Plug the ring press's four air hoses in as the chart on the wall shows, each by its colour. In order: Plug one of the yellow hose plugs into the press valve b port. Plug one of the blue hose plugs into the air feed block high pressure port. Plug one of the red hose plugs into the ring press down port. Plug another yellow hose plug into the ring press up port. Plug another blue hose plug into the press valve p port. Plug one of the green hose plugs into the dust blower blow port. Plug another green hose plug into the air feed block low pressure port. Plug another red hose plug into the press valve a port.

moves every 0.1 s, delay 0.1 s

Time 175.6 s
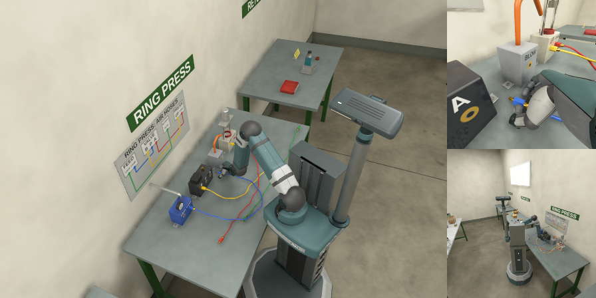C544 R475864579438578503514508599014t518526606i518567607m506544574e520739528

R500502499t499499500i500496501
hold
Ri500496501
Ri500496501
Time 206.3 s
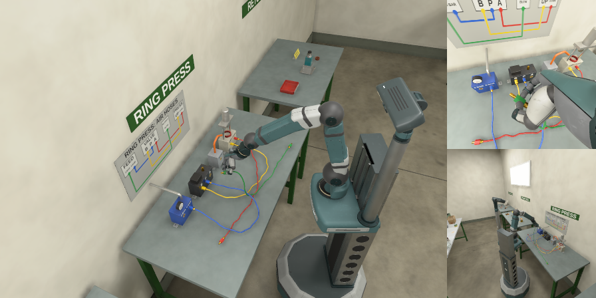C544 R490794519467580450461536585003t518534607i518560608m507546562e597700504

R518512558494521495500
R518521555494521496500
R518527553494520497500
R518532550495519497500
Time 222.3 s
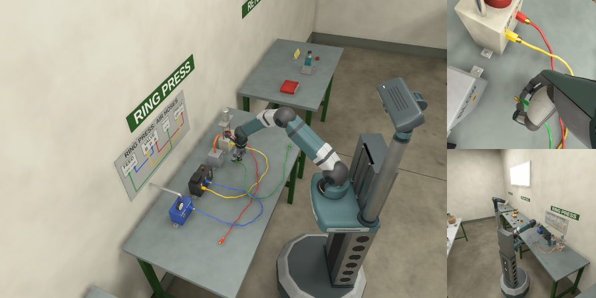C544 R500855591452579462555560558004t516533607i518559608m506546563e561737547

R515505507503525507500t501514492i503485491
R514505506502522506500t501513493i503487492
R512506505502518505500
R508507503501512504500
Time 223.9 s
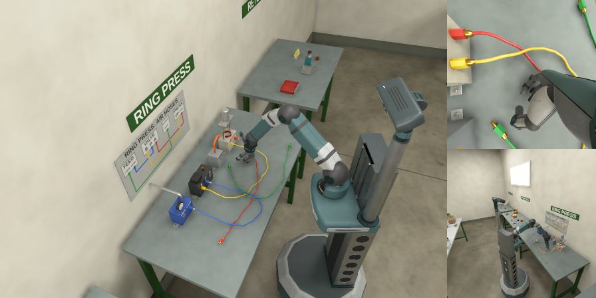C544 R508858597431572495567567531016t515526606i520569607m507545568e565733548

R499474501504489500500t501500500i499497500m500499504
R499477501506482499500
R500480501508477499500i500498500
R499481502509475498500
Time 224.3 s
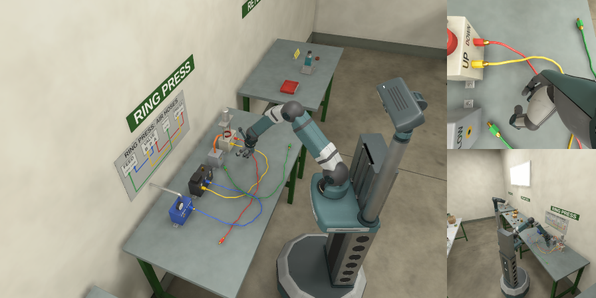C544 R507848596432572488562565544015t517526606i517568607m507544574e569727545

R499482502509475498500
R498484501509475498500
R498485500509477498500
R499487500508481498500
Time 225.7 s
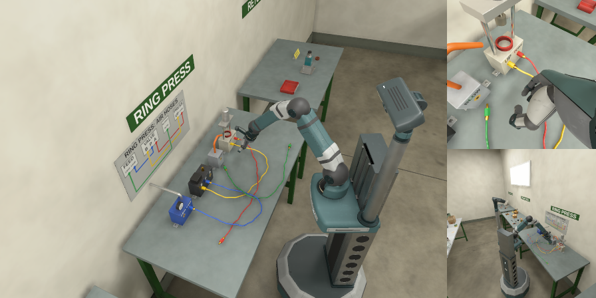C544 R507837596451581469522547586015t517526606i517568608m507544574e574721541

R497499494511476496500
R496500494511474496500
R495500494512474495500
R494501494512474495500
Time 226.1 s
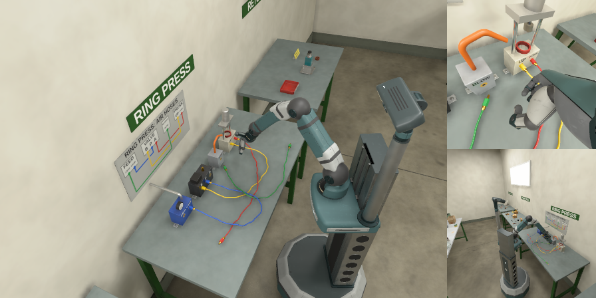C544 R507837594466588467493532594015t517526606i517568608m507544574e574720540

R494501493513474495500
R494502493513474495500
R493503494513475494500
R492504494513475494500
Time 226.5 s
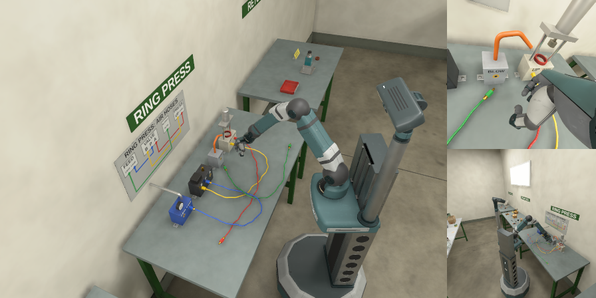C544 R505838592484596476460516590015t517526606i517568608m507544574e573720539

R491504495514475494500
R490505495514475494500
R490506494514475494500
R489507495515476494500
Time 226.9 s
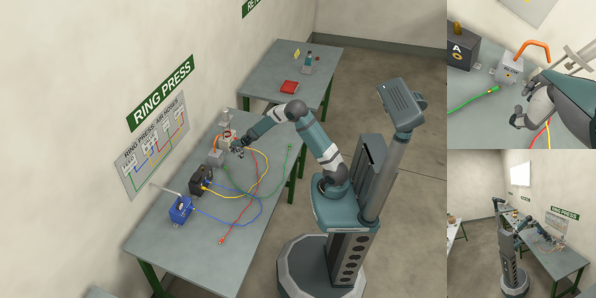C544 R502840590498600492431504572015t517526606i517568608m507544574e571721538

R489507495515476494500
R487508496515476494500
R486509497516476493500
R485511497517476493500
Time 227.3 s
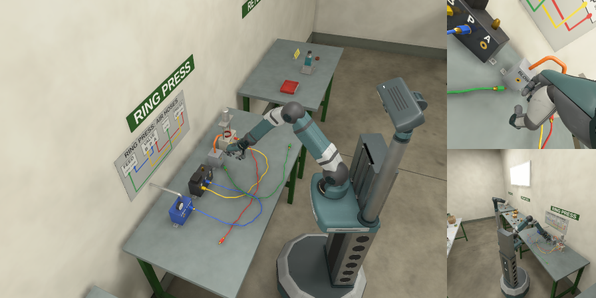C544 R498843589505599515411498545015t517526606i517568608m507544574e567723537

R484512498517477494500
R484514498517478494500
R483514499517478493500
R483514499518478493500
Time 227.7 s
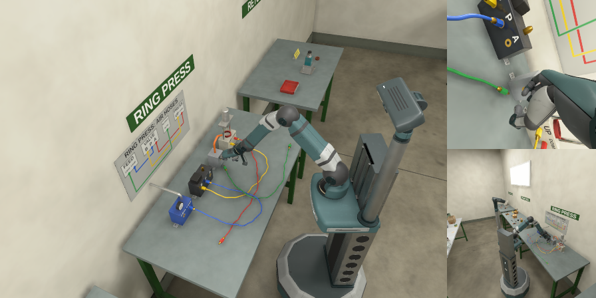C544 R491848589504591540401499513015t517526606i517568608m507544574e562728538

R483514499517479494500
R486512499515483495500
R489509500512487496500
hold
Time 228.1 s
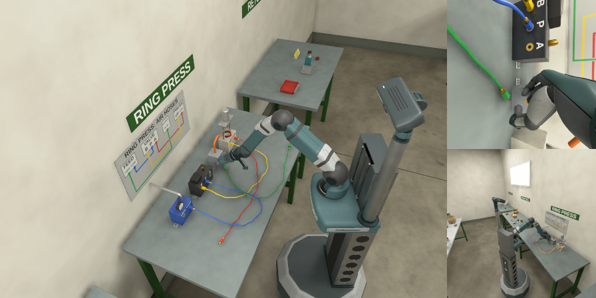C544 R485853590497579561401507486014t517526606i517568608m507543574e556734538

R497502500502498499500
R498501501500500500500m499501502
hold
hold
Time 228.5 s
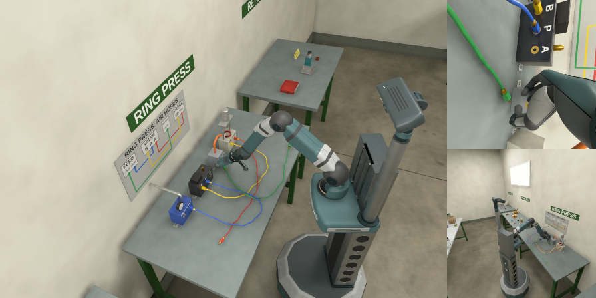C544 R484854590495577564402509482014t517526606i517568608m506543573e555735538

Rm500501502
hold
Rm500501502
R501501501m500502501
R501509500501499500500
R501517498503498500500
R500519499m501500500
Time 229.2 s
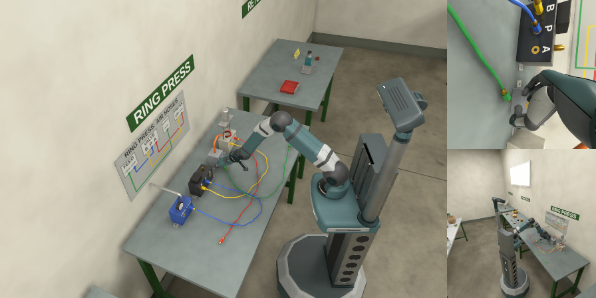C544 R484855590495576565402509482015t517526606i517568608m506544575e554736538

R500516500501499501500m500499499
R500513501m500499499
R500511501500500500500
R500506501
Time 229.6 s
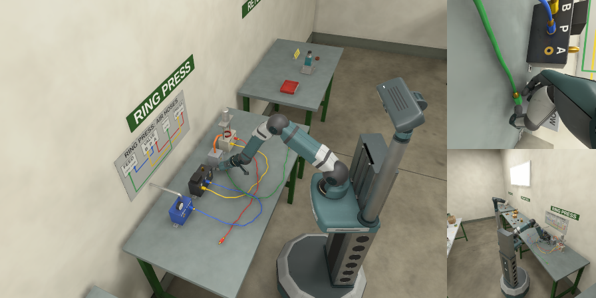C544 R484862590493575566402509480015t517526606i517568608m506544574e552741540

R500503500500500500500
hold
Rt500505500i500495500
hold
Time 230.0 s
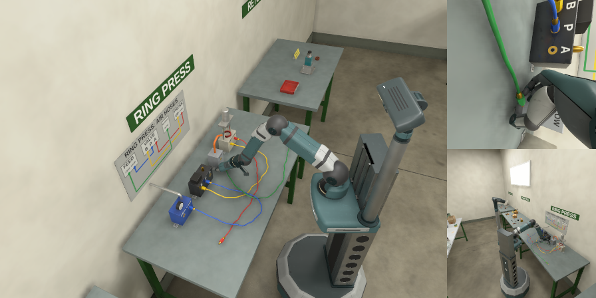C544 R483864590493574566402509480014t517526606i517567607m506544574e551743540

hold
Ri500495500
Rt500501500
Rt500498500i500495500
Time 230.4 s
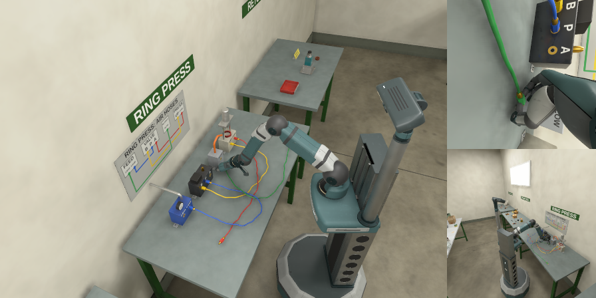C544 R483864590493574566402509480007t517531606i518563607m506544574e551743540

Rt501503498i501496498
Rt502514493i503487493m500500497
Rt503524486i504480486
Rt503525485i504478485m500500497
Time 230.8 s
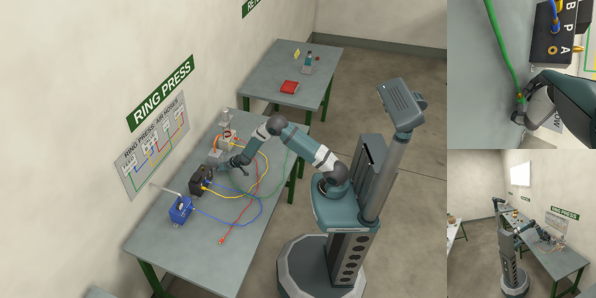C544 R483864590493574566402508480005t518532606i519560607m506544573e551743540

Rt503526484i504476484m500500497
Rt503526483m500500497
Ri505476483m500500497
Rt503527481m500500497
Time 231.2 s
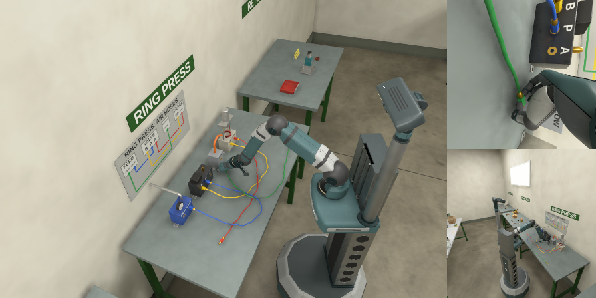C544 R483863590493575566402508480003t518533607i519559608m506544569e551743540

hold
Ri506476482m500500497
hold
hold
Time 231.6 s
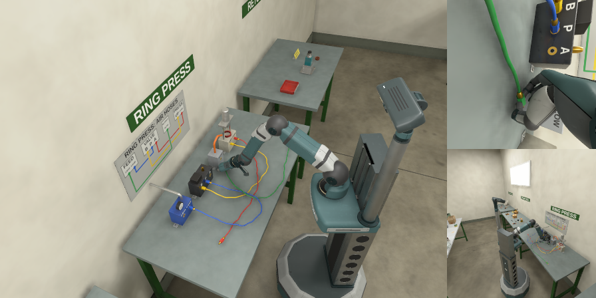C544 R483863589493575566402509480003t518533607i518559608m506544566e551743540

Rm500501498
R501496502
R501485501501499499500
R503476500503496496500t503525482i506477483
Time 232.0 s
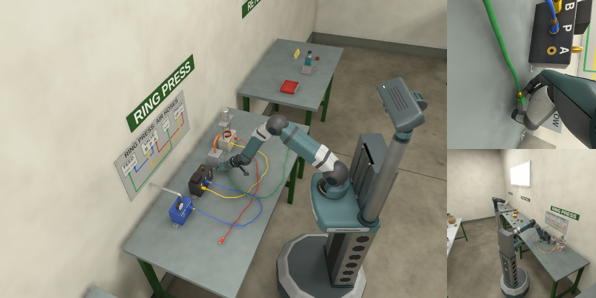C544 R483862590493574566402509480003t518534607i518559608m506545563e551742540

R506474499506491491500t502521485i505480486m500501499
R510479498509486486500t501518488i504483489m500501498
R512485498511482483500t500514491i503487492
R513488498511481483500t500512492
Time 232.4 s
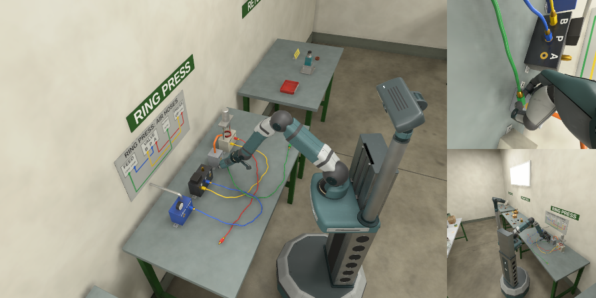C544 R486853589493568573409525467004t519534607i518559608m506546561e555734537

R513491498511480483500i502488492m500500501
R513492498511480483500
R514494498510479483500
R513494499510479483500
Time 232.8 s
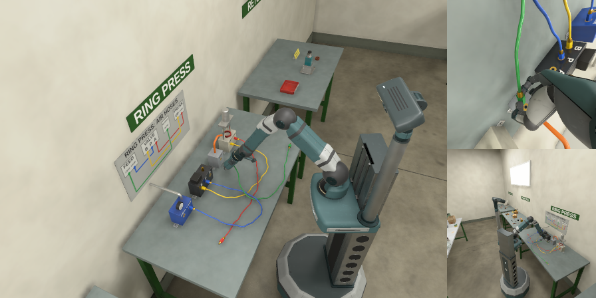C544 R491849589485558580430551450004t518534606i522559608m506546562e559729535

R512494499509478484500
R507498502508480485500
R499506506506483488500
R490511510504488492500
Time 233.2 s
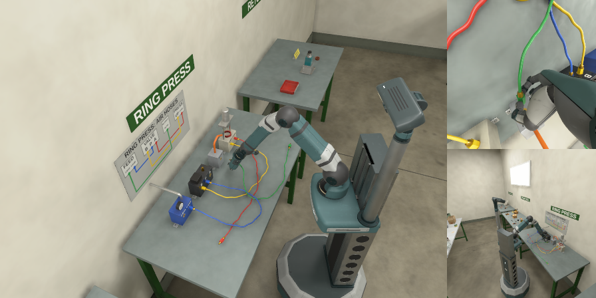C544 R495847589473551581459571442004t518534606i522559608m506546562e561726534

R483511511
R480507511500499499500
R481504509
R486502507t502511494
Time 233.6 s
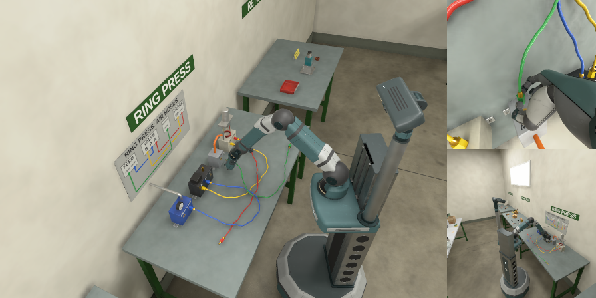C544 R488851593469551580468574441004t518534606i522559608m506546562e557732537

R493501503
hold
hold
hold
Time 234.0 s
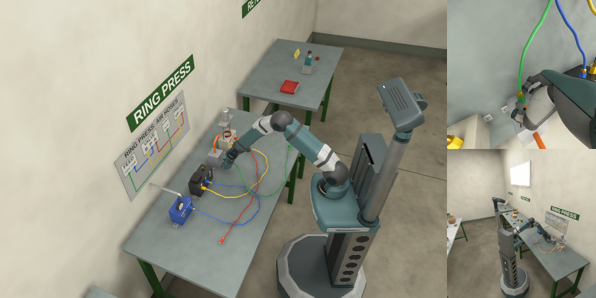C544 R485851594469551580467574441004t519534606i522559608m506546562e555735538

hold
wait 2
R497500500501498500500
R495500501502497501500
R494500502503497502500
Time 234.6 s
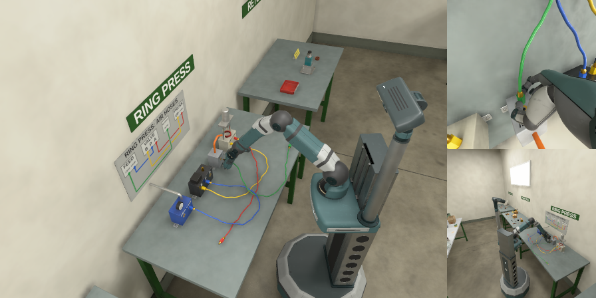C544 R484851594468550580468574441004t519534606i522559608m506546562e555735538

R494500502503497502500
R494500502
R495500502
R496500501
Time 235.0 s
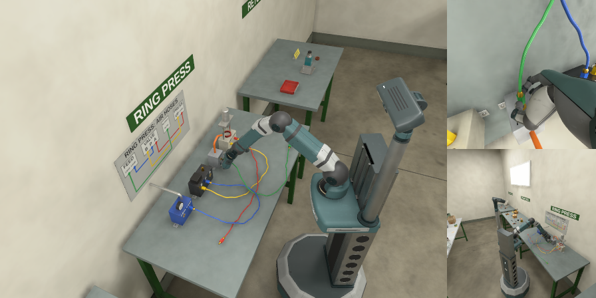C544 R482851595465547581468576443004t519534606i522559608m506546562e554736538

R497499501
R497500501501499501500
R497500502502498501500
Rt501513494i499486492
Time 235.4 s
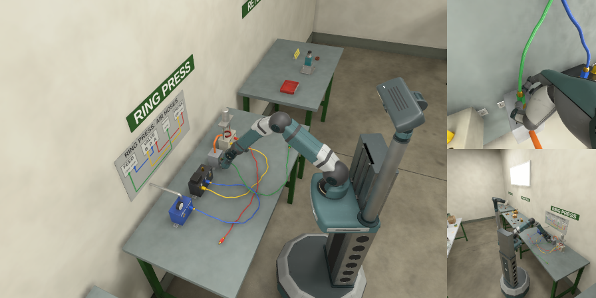C544 R481851596464546581468576443004t520533606i522559608m506546562e554737538

Rt501516492i500484490
Rt502519490i500482488
Rt502521487i501480485
Rt502524485i505478484
